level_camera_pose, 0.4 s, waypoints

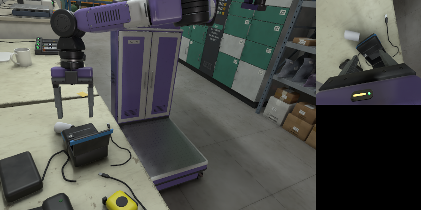R -221 357 548, 7 97 -23, 97 -1 24, 78. Camera 470, 5 48 88, 99 -11 0
R445589387507597477597499524078

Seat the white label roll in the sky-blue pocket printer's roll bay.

R430598403496598479597499478076
